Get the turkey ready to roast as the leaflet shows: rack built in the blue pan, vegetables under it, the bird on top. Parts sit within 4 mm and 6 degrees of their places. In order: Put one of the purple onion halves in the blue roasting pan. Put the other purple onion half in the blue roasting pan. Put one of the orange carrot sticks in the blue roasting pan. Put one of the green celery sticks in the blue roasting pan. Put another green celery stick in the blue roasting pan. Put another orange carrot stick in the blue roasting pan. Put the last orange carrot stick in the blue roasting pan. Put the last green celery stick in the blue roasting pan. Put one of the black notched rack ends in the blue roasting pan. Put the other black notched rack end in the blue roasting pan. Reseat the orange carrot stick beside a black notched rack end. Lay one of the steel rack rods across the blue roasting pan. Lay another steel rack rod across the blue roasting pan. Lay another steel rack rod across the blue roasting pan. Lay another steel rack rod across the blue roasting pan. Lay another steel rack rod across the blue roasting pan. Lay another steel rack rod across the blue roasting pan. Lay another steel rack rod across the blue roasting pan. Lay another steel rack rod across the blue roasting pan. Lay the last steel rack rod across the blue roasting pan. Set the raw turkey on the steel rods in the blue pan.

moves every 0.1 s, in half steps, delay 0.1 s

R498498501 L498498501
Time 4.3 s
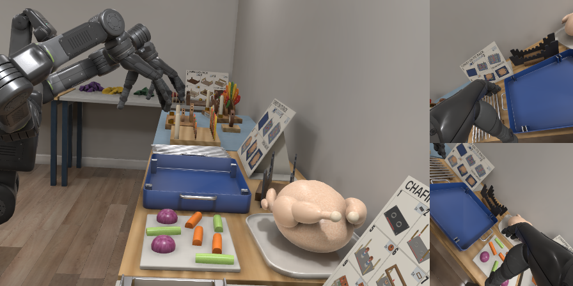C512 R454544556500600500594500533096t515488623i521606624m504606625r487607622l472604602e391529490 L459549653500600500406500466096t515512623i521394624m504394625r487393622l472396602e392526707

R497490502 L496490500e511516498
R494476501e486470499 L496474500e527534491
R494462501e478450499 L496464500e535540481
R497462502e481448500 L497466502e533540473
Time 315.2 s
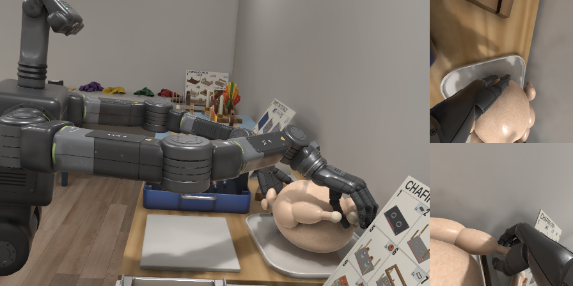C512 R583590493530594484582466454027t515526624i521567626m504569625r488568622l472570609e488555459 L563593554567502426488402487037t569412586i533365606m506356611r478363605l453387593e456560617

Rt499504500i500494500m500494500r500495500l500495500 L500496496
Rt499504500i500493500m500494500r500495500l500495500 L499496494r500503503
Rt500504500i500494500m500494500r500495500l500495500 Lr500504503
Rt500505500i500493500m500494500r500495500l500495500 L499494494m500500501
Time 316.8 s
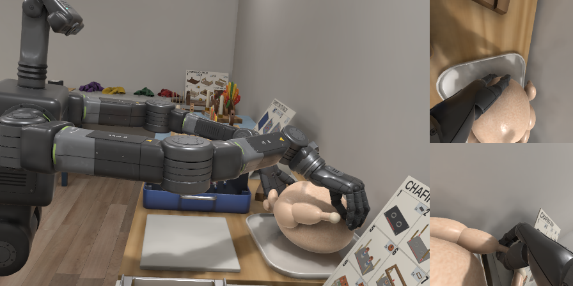C512 R582591494530594483581466453000t514542623i521554626m505550623r486548622l472549609e488555460 L565594551568505427489402483038t569412586i533364604m508355610r479363605l453386593e457559613

R492484526 L500470477i498503503
R491474524 L498454478i498504504m496505505r498508507
R488464523 L498436478m496506506r499509507e504480491
R487456522 L496424479i499506506r499510508e505474490
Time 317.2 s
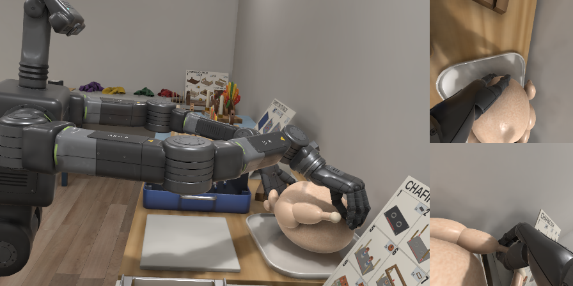C512 R582590494529594483582466453000t514541623i522554626m505550623r487549622l472549609e488555460 L565594551567506426490402483040t569412586i532362602m506353609r478362604l453386593e457559613

R486446520 L496416479i500508508m498510509r500511509e505474485
R486448523 L495424477i500510509m498512511r501512509
R487456522 L498434478m499513511r501513510
R488470523 L499448479i501511510m499514512r502513510
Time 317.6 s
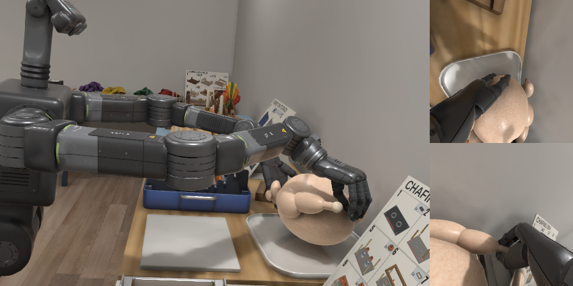C512 R582584494529594483581466453000t514541623i522554626m505550623r487548622l472549609e488552459 L565587551567505426490402484042t569412586i532360601m504351607r477362604l453386593e457554614

R491478524 L501456478i501512510m499515512
Li501513511r502513510
Li500515512m499515512r502513510
Lm499515511r502513510
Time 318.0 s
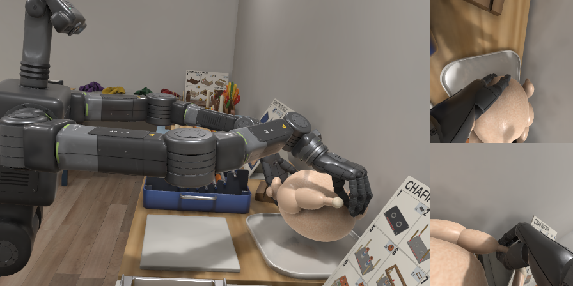C512 R582583494529594483582466453000t514541623i522554626m505550623r487548622l472549609e488551460 L565586551567505426490402484040t569412586i533362603m505354609r478363605l453386593e457554614

L498454478m499515511r502513510
R486472523501496497500 L498446478i499515511r502513510
R486458523501496495500 L495434477492500491500i499515511r502513510
R481436523500496493500 L493414476492502486500i499515511
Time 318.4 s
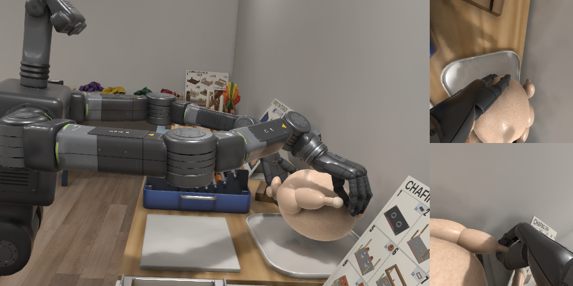C512 R582582494529594483581466453000t514541623i522554626m505550623r487548622l472549609e488551459 L565585551568505426490402484038t569412586i533364604m506356611r478364606l453386593e457553614

R478420522501496490500 L488398477492502484500i499515511m498513510r502514510
R474408523501496490500 L487386478492502484500i498515511
R472408524501496490500e498462508 L487382478492502484500
R470408532501498490500e498458520 L487384487492504486500e500464496
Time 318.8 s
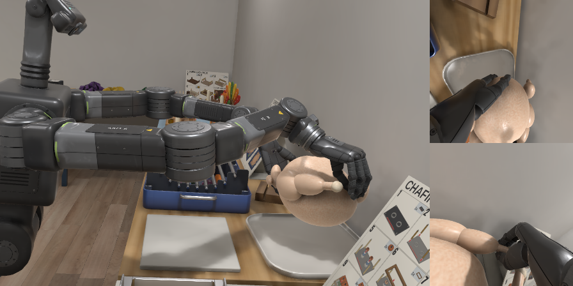C512 R580571494534593483579462452000t514541623i522554626m505550623r487548622l472549609e487547457 L563575551568502426485402483037t569412586i533365605m506357612r479364607l453386593e455548617

R471414541500502493500 L489388497492508486500m499512509e498470497
R471428545 L491402501491508489500i498515510e501484495
R475448543499500498500 L495420499492508491500e503492489
R480468533 L494440487
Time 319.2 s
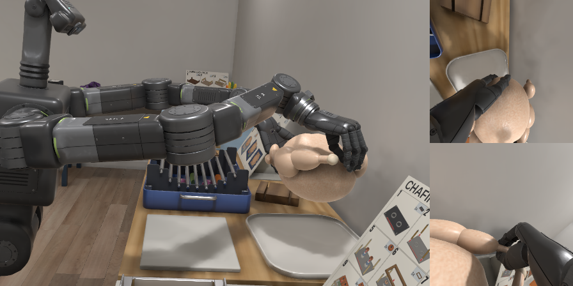C512 R577557497538591483576459450000t513541623i522554626m505550623r487548622l472549609e486540459 L562561554566500425481403483036t569412586i533366606m506357612r478365607l453386593e453542620

Lm499511509
L495456473490502492500
L495456473i498514510r502512509
hold
